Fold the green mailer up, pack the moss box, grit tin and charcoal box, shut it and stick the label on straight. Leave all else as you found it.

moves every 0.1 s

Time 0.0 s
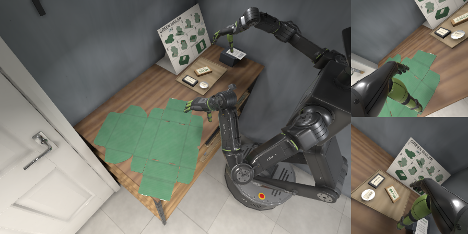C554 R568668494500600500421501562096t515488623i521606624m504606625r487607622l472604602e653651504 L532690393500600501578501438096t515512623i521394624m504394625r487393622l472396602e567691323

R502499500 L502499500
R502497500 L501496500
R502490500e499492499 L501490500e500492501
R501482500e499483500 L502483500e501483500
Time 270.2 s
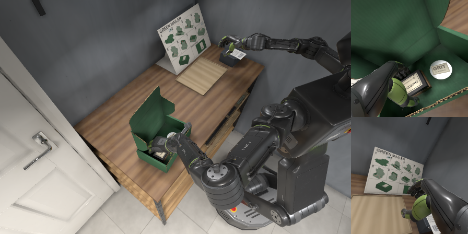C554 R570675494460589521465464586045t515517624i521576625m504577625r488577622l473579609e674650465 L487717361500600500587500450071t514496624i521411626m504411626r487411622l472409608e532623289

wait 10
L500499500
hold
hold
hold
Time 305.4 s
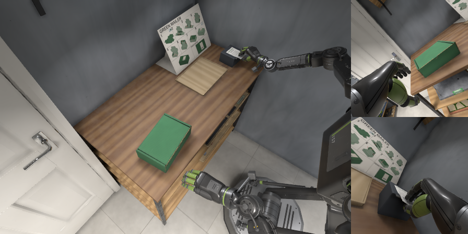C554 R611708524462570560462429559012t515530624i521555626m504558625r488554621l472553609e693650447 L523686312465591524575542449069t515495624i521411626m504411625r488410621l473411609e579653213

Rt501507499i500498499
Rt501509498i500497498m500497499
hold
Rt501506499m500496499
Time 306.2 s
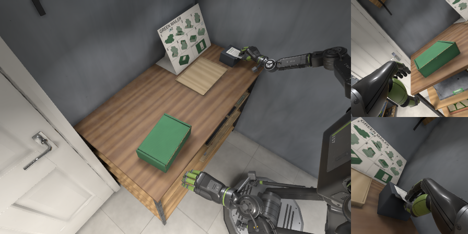C554 R611707524462570560462429559007t515534624i521555625m504557626r488554622l472553609e693650447 L523686311465591524575542449069t515495624i521411626m504411625r488410621l473411609e579653213

Rt501506498i500497499m500497499
hold
hold
hold
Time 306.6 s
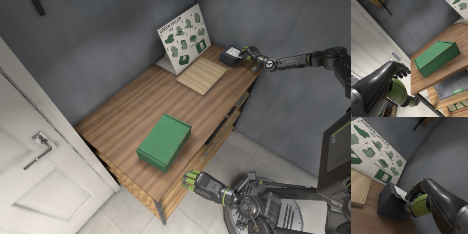C554 R611707524462570560462429559005t515536623i521554625m504557626r487554622l472553609e693650447 L523686311465591524575542449069t515495624i521411626m504411625r488410621l473411609e579653213

Rr500498499
hold
hold
R500501500
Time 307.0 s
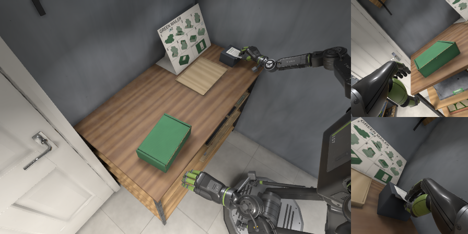C554 R611707524462570560462429559005t515536623i521554625m504557626r487554621l472553609e693650447 L523686311465591524575542449069t515495624i521411626m504411625r488410621l473411609e579653213

R500495500
R501489500
R501485499t500503500i499497499m500497499
R501483499t500503500r501500500l501499500
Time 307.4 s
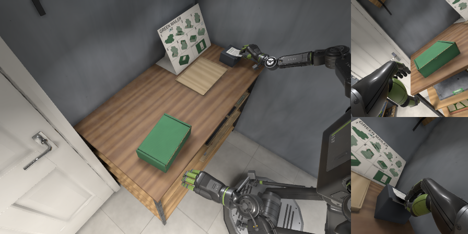C554 R611703524462571560462429560000t516538623i521552624m504554625r487553621l472553609e694649447 L523686312465591524575542449069t515495624i521411626m504411625r488410621l473411609e579653213

R501482499
R501482499t500503499i500498500m500499500l500498500
R501482499i500497500m500499500
R501480499t500503499r499501500
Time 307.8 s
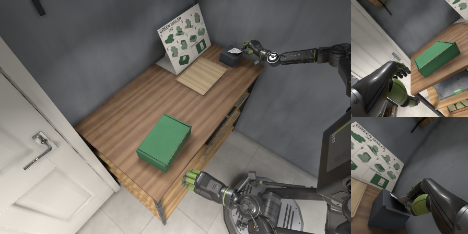C554 R611696524462571559462429560000t516539623i520551625m504553625r488553621l472551609e697646446 L523686312465591524575542449069t515495624i521411626m504411625r488410621l473411609e579653212

R500474499m500498500l500499500
R501467499t500504499
R501464498i500497499
R501466499t500505499l500499500
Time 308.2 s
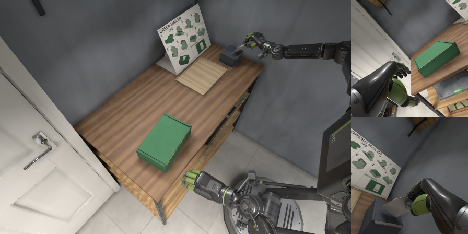C554 R611682524461571559462429560000t515539623i521551625m504552625r487554621l472550609e701641446 L523686312465591524575542449069t515495624i521411626m504411625r488410621l473411609e579653213

R501479499
Ri500496499
R500498499t500503499i500497499
hold
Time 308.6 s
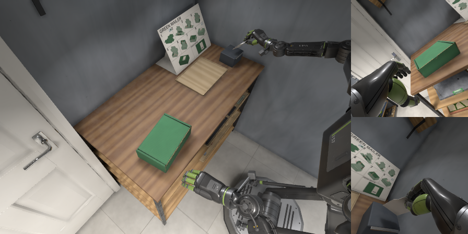C554 R611679524461571559462429560000t515539623i521551625m504552625r487554621l472549609e703640445 L523686312465591524575542449069t515495624i521411626m504411625r488410621l473411609e579653213

B500500501
B502498509
B507494525
B512490541
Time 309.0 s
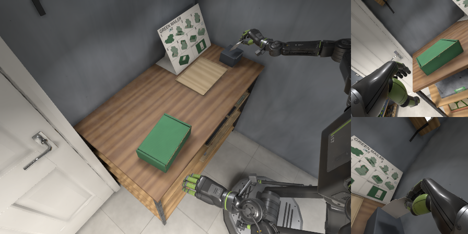C554 R600678523458570558459429557000t515539623i521551625m504552625r487554621l472549609e698640448 L523686306464591522577542453069t515495624i521411626m504411625r488410621l473411609e582653211

B515487554
B517485562
B518484565
B518485563
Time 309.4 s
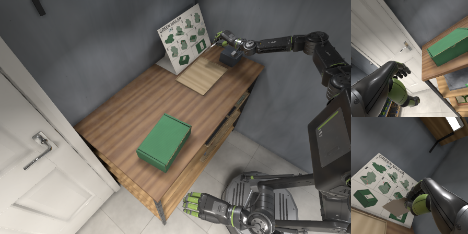C554 R558679518448571548449429549000t515539623i521551625m504552625r487554621l472549609e670640462 L523686291461591515585542468069t515495624i521411626m504411625r488410621l473411609e598653208

B515487555
B512490543
B507494527
B503498511
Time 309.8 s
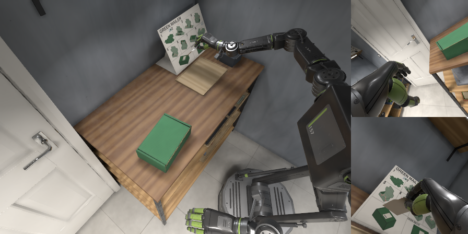C554 R534679510444571542444429543000t515539623i521551625m504552625r487554621l472549609e648640468 L524686281459591510588542478069t515495624i521411626m504411625r488410621l473411609e611653206

hold
hold
hold
hold
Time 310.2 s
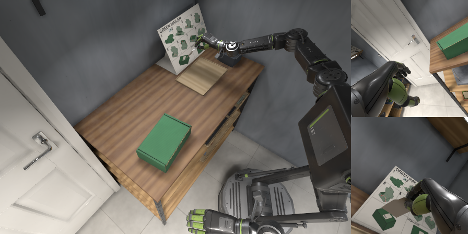C554 R534679510443570543444429543000t515539623i521551625m504552625r487554621l472549609e647640468 L525686280459591510588542478069t515495624i521411626m504411625r488410621l473411609e611653206

hold
hold
hold
R500498495
